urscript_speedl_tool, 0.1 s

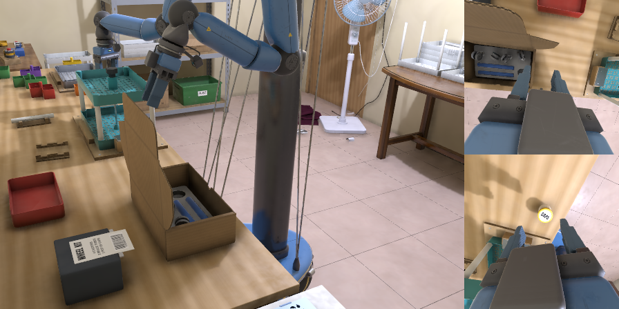R -514 485 1825, -2 100 1, 56 1 83, 70. L -200 347 1082, -38 91 -18, -41 1 91, 43. Base. Camera 617, 1 42 91, 100 -2 0

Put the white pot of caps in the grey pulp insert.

speedl(in_tool([-0.025, 0.019, 0.018, 0.00, -0.07, 0.02]), a=5) # right
rq_move(65) # right
speedl(in_tool([0.000, 0.000, 0.000, 0.00, 0.00, 0.00]), a=5) # left
rq_move(139) # left
set_base([0.000, 0.000, 0.00])
